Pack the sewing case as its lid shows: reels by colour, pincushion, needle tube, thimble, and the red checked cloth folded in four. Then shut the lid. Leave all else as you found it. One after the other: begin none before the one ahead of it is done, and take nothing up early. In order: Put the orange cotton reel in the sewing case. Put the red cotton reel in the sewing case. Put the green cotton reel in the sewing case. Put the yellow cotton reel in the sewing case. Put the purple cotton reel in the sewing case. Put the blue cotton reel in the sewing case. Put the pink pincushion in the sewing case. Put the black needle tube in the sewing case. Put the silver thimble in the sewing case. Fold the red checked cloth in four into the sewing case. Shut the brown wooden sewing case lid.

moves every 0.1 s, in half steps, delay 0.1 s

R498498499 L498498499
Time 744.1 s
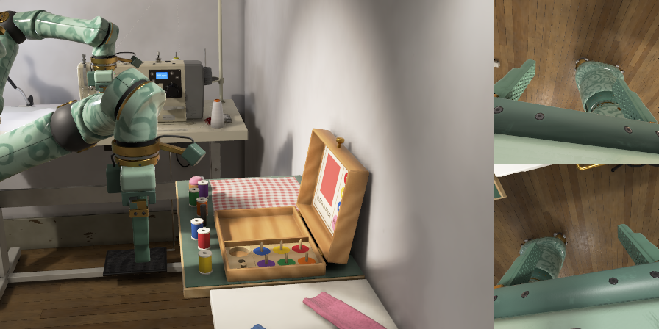C519 R461606463500600500517500401110e424576519 L407607650500600500517500401110e340551677

R498492499 L497494498e506516516
R496478499e496494495 L496480499e503508519
R494462501501500498500e494484491 L496464502500500497500e493470500
R494450498e489472488 L496450499e487440481
R495444497e487462484 L495442497e488434475
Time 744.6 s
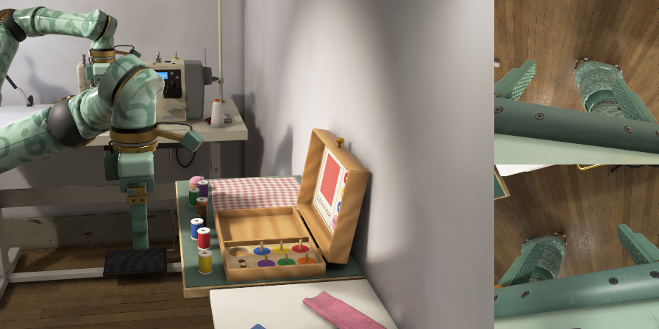C519 R460598463501600501517501401110e422572516 L406599650501600500517499401110e339546677

R498454499500500500500e488466486 L498452499e493444483
R500460500e488468489 L500460503e496452488
R502464501e488470489 L499464502e497456490
R500464500e489470488 L498462499e499456492
R500462500e489470488 L500460500e501454491
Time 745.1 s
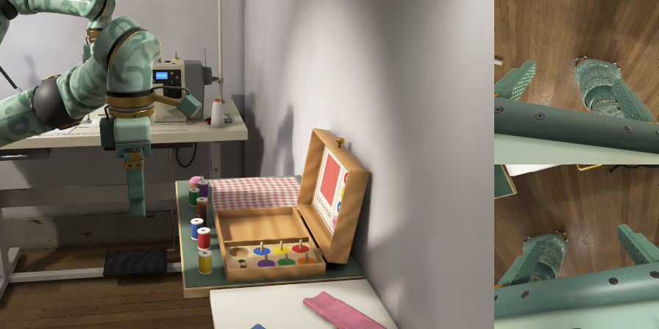C519 R460587463501600501517500401110e419562513 L406587650500600499517499401110e337532673

R500468500500500500500e490474486 L502466501502500501500e503458492
R502484501e494488491 L502484501e507472497
R504498501499500502500
L502500501
hold
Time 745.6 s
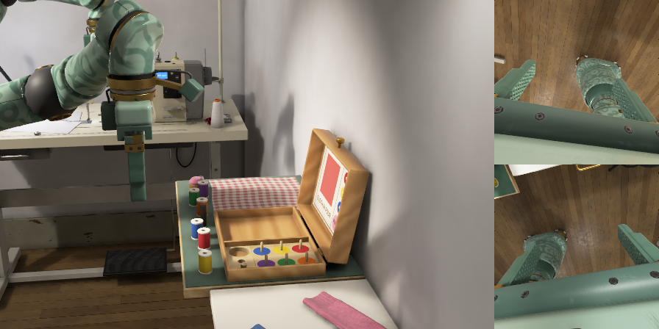C519 R461583463500600500517500401110e418560510 L407584650499600500517500401110e338526672

hold
hold
hold
L497498505500498500500
L491496516501494498500
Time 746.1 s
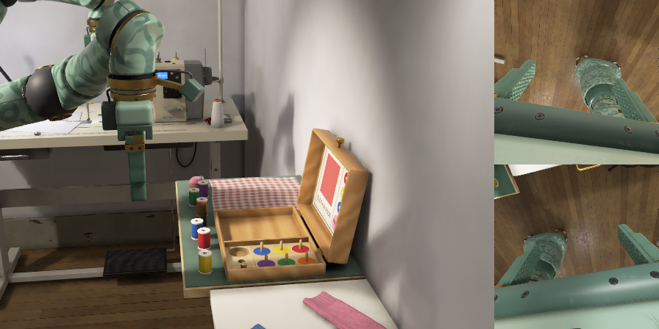C519 R461583463500600500517500401110e418559510 L407583650500600500517500401110e338526672

R497498500 L485494529502490497500
L479494541502488497500e468502507
L472494551504484498500e460502509
L464496558505480496500e452508513
L458500563503478495500e444512517
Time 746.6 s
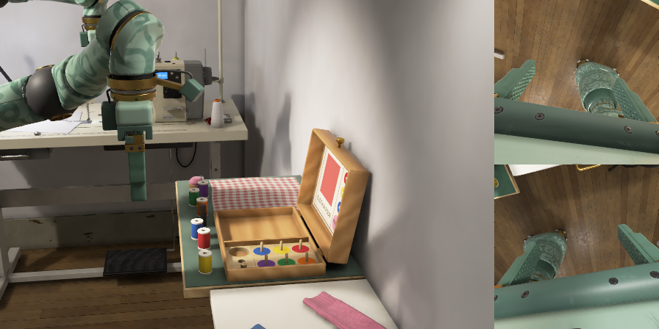C519 R461583463500600500517500401110e418559511 L401582662503600503531502405110e328527676

L451504566502476497500e441518518
L446510567502476497500e439526518
L443520565500476497500e436534521
L444528559497476498500
L446538550495476497500
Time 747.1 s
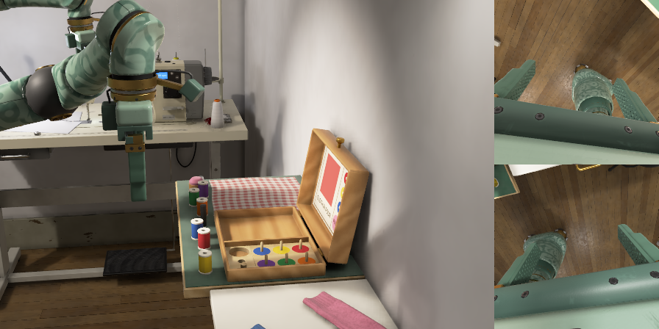C519 R461583463500600500517500401110e417559510 L387586680506600503552499414110e311536682

L448548539494478498500e448560522
L456554528493482500500e458566522
L467562516490486500500e468568521
L479564502490492500500e480570522
L490564490492496501500e492570521
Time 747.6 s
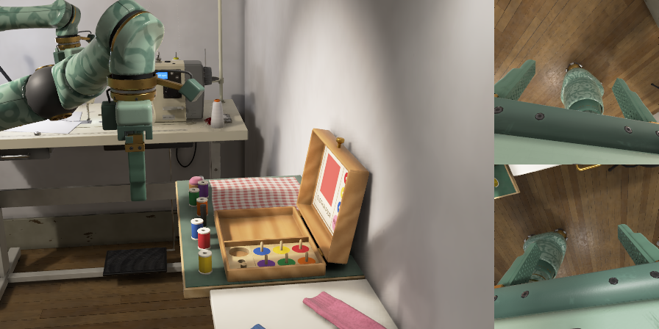C519 R461583463500600500517500401110e417559511 L377602687509600495564491424110e300554688

L499562480493500503500e505570521
L509556472496504502500e516566519
L518548467497506500500e523558516
L524542463500508500500e531550515
L528534463503510500500e537542514
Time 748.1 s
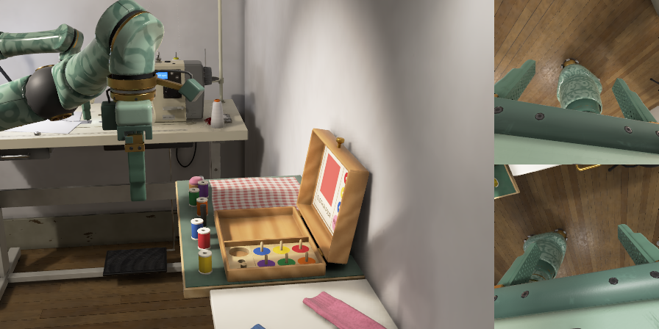C519 R461583463500600500517500401110e418559511 L380617680508599491561488422110e305571693

L528526463504512501500e541530511
L527518465506514499500e539522510
L526512467508514499500
L525508471508512499500
L522504476508510499500
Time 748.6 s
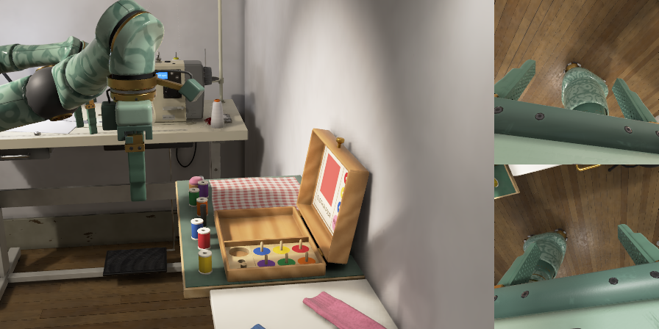C519 R461583463500600500517500401110e418559511 L388622670507600497551494414110e316577695

L518502481510508497500e529502503
L516500484508508499500e525498503
L511498488508506499500e520496502
Re502500501 L509498491506504499500e513492499
L505498493503502500500
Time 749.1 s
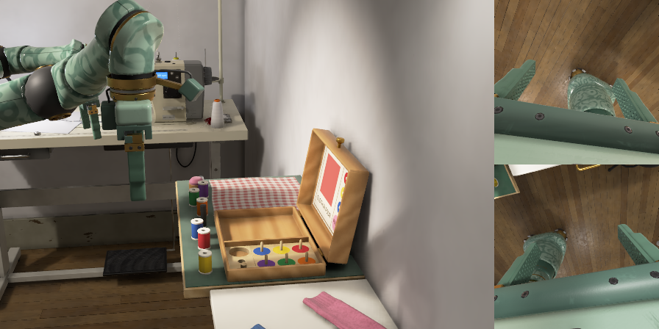C519 R461583463500600500517500401110e417559511 L392623666508600504546500411110e322577695

L501498498501502498500
hold
L498498499500500500500
hold
hold
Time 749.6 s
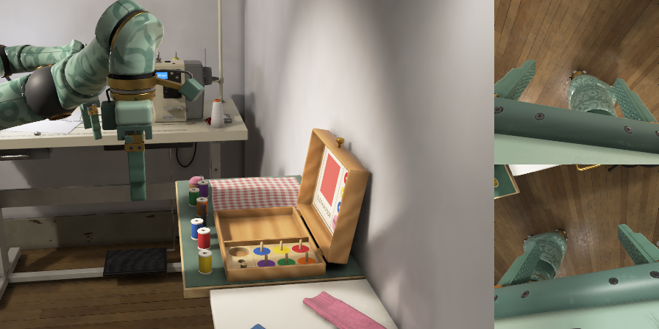C519 R461583463500600500517500401110e417559511 L392622666509600504545500411110e323577695

R498500499
R496502495499498502500
R494504488496494502500
R491510481492490504500
R488514475490486508500
R487516466488482511500e508528489
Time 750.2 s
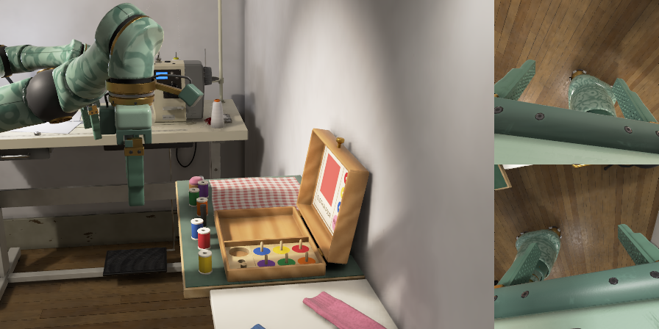C519 R459585459497600495524496403110e418561510 L392622666509600504545500411110e323577695

R481518460484478516500e508536489
R476522454482474519500e508542489
R472520449480470522500e508546486
R470518445478466528500e507552483
R467516443479462534500e504558481
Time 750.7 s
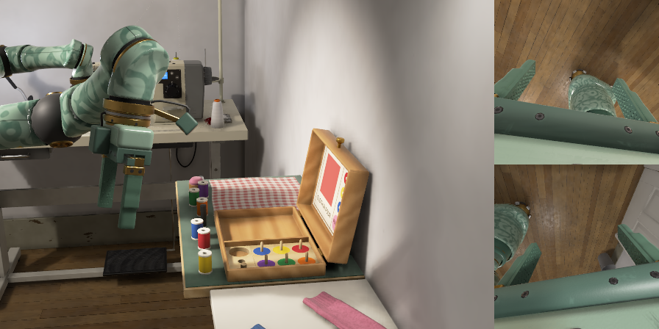C519 R453590446482595474551487415110e420573506 L392622666509600504545500411110e323577695

R465514442477460540500e502564480
R464508440477458547500e499566480
R462502442478456556500e496570478 L499500502
R462496446480454564500e490576476
R466488452481454572500e485580472
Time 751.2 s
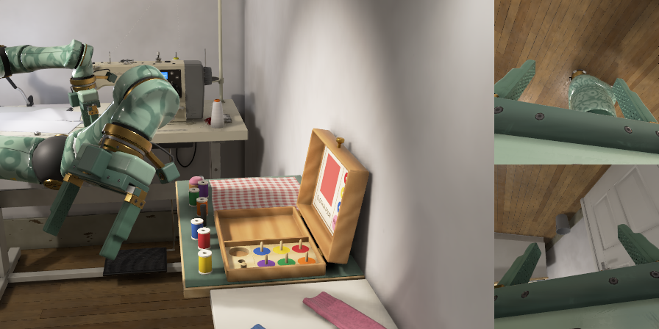C519 R443592430458571444584506445110e419592500 L392622666509600504545500411110e323577695

R471480458483456583500e479584468
R475472463484460593500e470586462
R479454468479468603500e463586452
R480424476470480613500e452584432
R481388489455498613500e443572407
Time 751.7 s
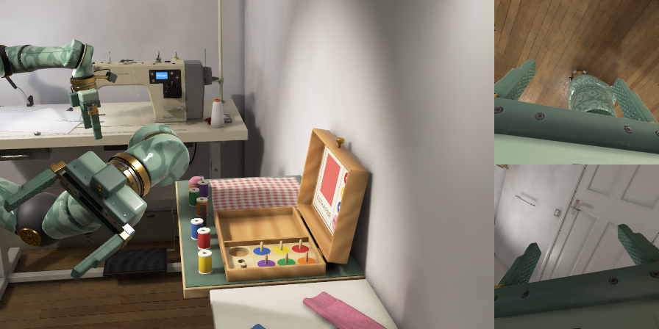C519 R436581421443508418560572465110e411615487 L392622666509600504545500411110e323577695

R481358509438514596500e443544387
R482350533428524572500e446516382
R480354557421530554500e447492380
R480366584416534544500e443474382
R481384611409542539500e440460387
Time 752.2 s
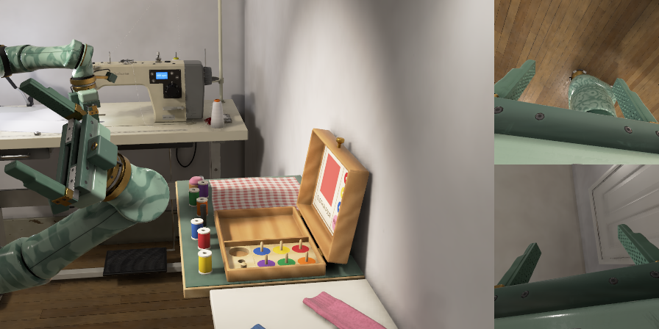C519 R432543432449425458496551414110e395618456 L392622666509600504545500411110e323577695

R481412638404552533500e436448392
R487448665398558524500e432436399
R492494692390566511500e434420410
R492552707384568492500e439412426
R486604695387558470500e458416449
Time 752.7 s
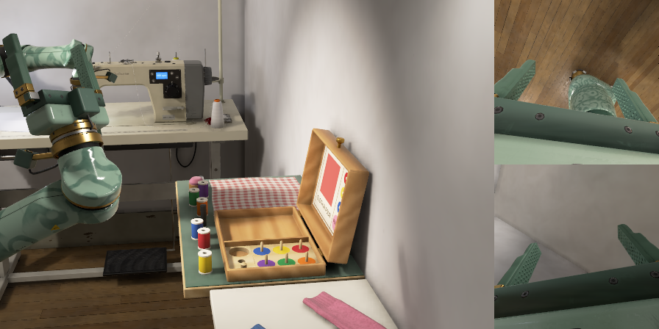C519 R429535480470429564441462429110e378600432 L392622666509600504545500411110e323577695

R478638660400540452500e473436469
R473652623412522438500e491448484
R469654590422506431500e500460493
R468650560428496428500e502472497
R470646535432486426500e506474499
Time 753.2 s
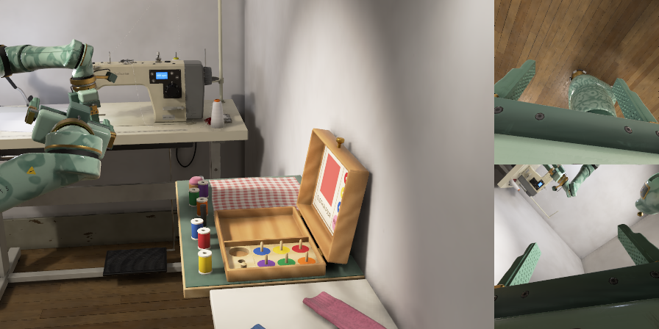C519 R422576512471513595407473475110e376588427 L392622666509600504545500411110e323577695

R479636512437480426500e507472500
R490622493442474430500e507474500
R499610477444470434500e506478502
R507596466446470438500e501480498
R513580458451468441500e500480497
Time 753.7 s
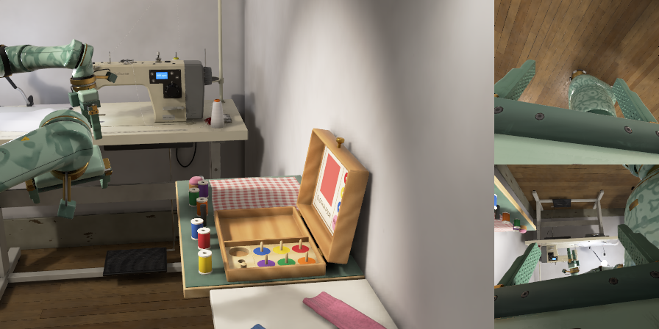C519 R421609510482575564413517454110e377581427 L392622666509600504545500411110e323577695

R519566452453466445500e498484499
R523552450455466449500e497484498
R524538451457466453500e498484499
R528528453459466457500e498488499
R527518458461470461500e497486498
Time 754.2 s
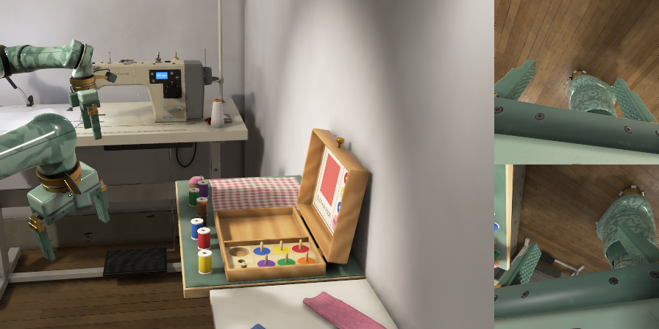C519 R428623497509596526446527421110e376577427 L392622666509600504545500411110e323577695

R525510461464472465500e495490497
R524502466467474470500e498492499
R522498472471476472500e497490498
R520494478476478476500
R518492481478482480500
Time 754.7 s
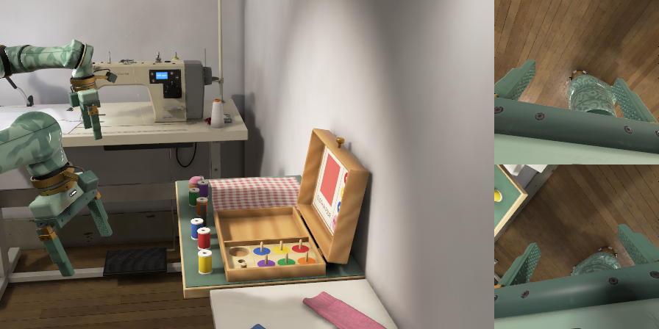C519 R434624488535594503474513404110e375575426 L392622666509600504545500411110e323577695

R514492483480484483500
R511492488483486486500
R509494491486490488500
R507494493491494491500e500494500
R503496495495496494500e497490498
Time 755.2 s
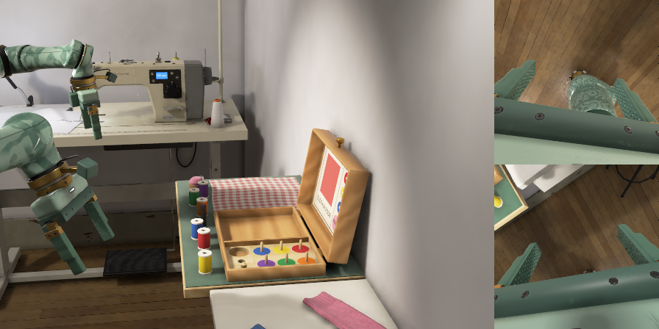C519 R438622485546589494486501401110e374574426 L392622666509600504545500411110e323577695

hold
R500498500
hold
hold
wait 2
B503502500
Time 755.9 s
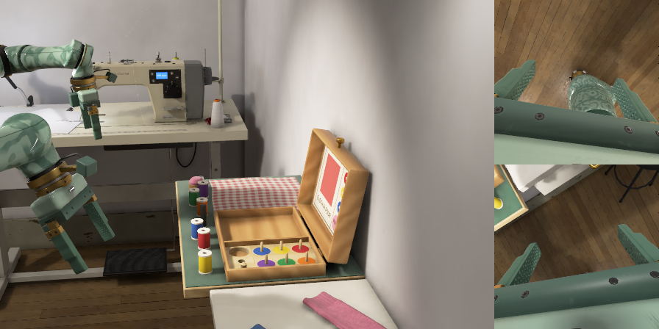C519 R438622485548588493486500401110e374574426 L392622666509600504545500411110e323577695

B506504500
B508505500
B511507499
B514509499
B517511499
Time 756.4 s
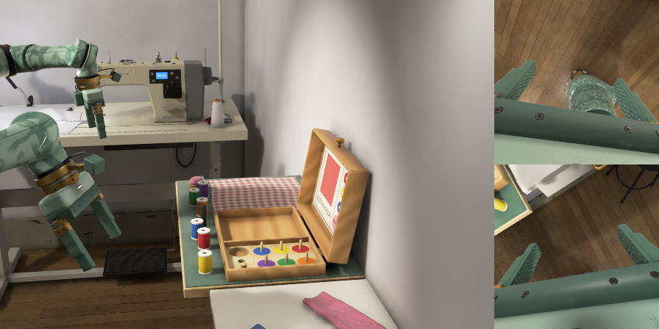C519 R441622488548588493486500401110e378574430 L396622669509599504545500411110e328577699

B519512499
L500500500 B521514499
B523515499
B525516499
B526517499
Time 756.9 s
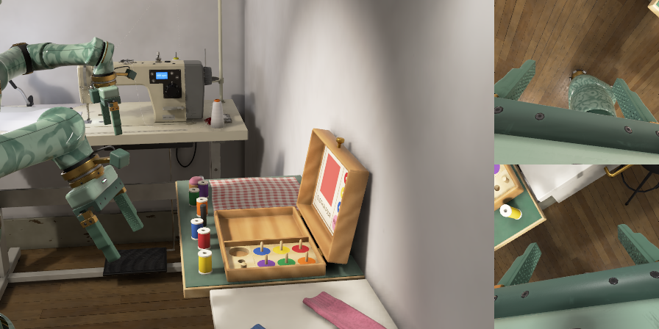C519 R451622497548588493486500401110e388574439 L407622679509600504545500410110e339577709

B527518499
B528518499
B529519499
B529519499
B529519499
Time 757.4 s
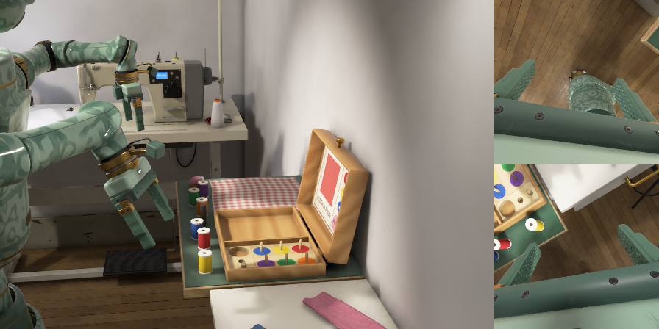C519 R465622509547588493485500401110e402574452 L421622691509600504544500410110e353577721

B528518499
B528518499
B528518499
B526517498
B525516499
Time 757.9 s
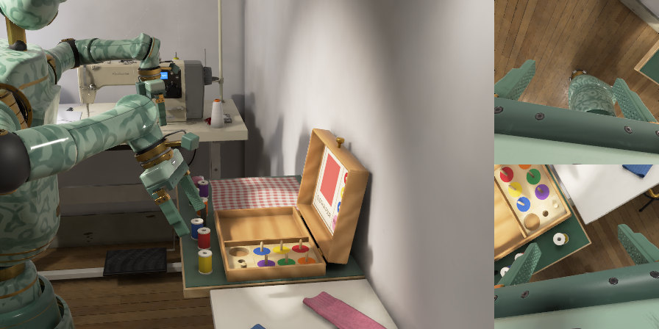C519 R478622521547588493485500401110e415574464 L435623703509600504544500410110e367577734

B523515499
B521514499
B519512499
B516510499
B514509500
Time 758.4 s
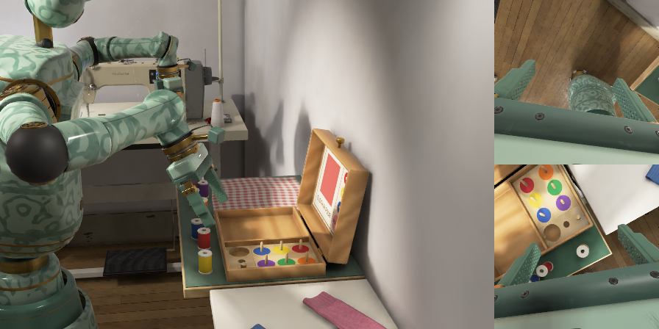C519 R489622530547588493484500401110e424574472 L446623712509600504543500410110e378577742

B511508500
B508506499
B506504500
hold
hold
